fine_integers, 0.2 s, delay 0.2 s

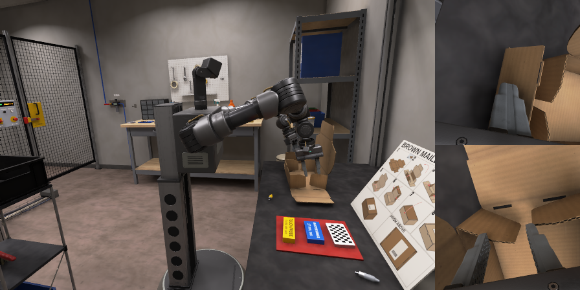R 563 -90 78, 21 -1 -98, -98 4 -21, 45. L 566 201 79, 41 -28 -87, -4 -96 29, 0. Base. Camera 281 -1149 476, -13 96 -24, 99 13 -5
56343,-9038,7839,-20705,21558,-2217,4525,56640,20066,7949,27832,271,6002,0,0,0,0

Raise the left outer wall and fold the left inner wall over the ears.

56365,-9416,6739,-20810,21749,-2081,4704,56693,17063,9613,28625,25,6299,5241,-3,0,-1
